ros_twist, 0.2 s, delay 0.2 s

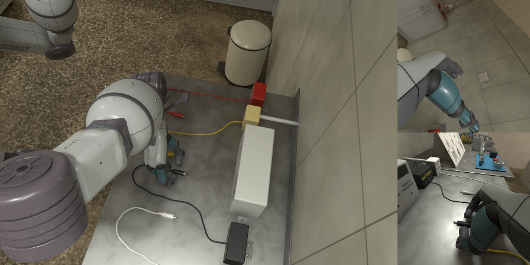R 745 -143 7, 41 -21 -89, -44 -90 1, 12, tips 24 35 133, 26 81 135, 8 54 93. L 688 302 387, 89 -43 17, -46 -87 19, 119, tips 21 13 152, 30 -130 154, 6 -130 154. Camera 729 -507 823, 10 51 -85, 99 -12 4

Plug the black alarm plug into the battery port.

right_twist: {linear: {x: 0.002, y: 0.000, z: 0.001}, angular: {x: 0.00, y: 0.00, z: 0.00}}
right_gripper: {position: 0.013}
right_thumb: {thumb_x: 0.000, thumb_y: 0.000, thumb_z: 0.000}
right_index: {index_x: 0.000, index_y: 0.000, index_z: 0.000}
right_middle: {middle_x: 0.000, middle_y: 0.000, middle_z: 0.000}
left_twist: {linear: {x: 0.000, y: 0.000, z: 0.000}, angular: {x: 0.00, y: 0.00, z: 0.00}}
left_gripper: {position: 0.119}
left_thumb: {thumb_x: 0.000, thumb_y: 0.000, thumb_z: 0.000}
left_index: {index_x: 0.000, index_y: 0.000, index_z: 0.000}
left_middle: {middle_x: 0.000, middle_y: 0.000, middle_z: 0.000}
